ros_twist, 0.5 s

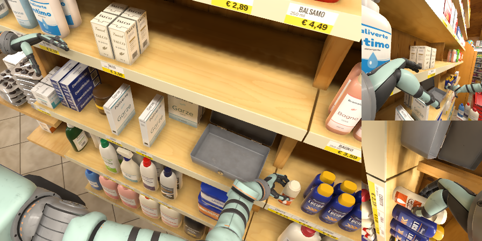R 463 -695 64, 14 -85 -50, 99 16 0, 25, tips 13 18 104, 18 56 105, 3 56 105. L 363 41 424, -20 -87 -45, -83 39 -39, 81, tips 13 10 103, 18 -89 104, 3 -89 105. Camera -47 -558 948, 56 27 -79, 44 -90 0

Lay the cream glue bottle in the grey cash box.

right_twist: {linear: {x: -0.002, y: 0.003, z: 0.021}, angular: {x: 0.00, y: 0.00, z: 0.00}}
right_gripper: {position: 0.008}
right_thumb: {thumb_x: 0.003, thumb_y: 0.024, thumb_z: -0.008}
right_index: {index_x: -0.001, index_y: -0.017, index_z: -0.006}
right_middle: {middle_x: 0.001, middle_y: -0.009, middle_z: -0.003}
left_twist: {linear: {x: 0.000, y: 0.000, z: 0.000}, angular: {x: 0.00, y: 0.00, z: 0.00}}
left_gripper: {position: 0.081}
left_thumb: {thumb_x: 0.000, thumb_y: 0.000, thumb_z: 0.000}
left_index: {index_x: 0.000, index_y: 0.000, index_z: 0.000}
left_middle: {middle_x: 0.000, middle_y: 0.000, middle_z: 0.000}
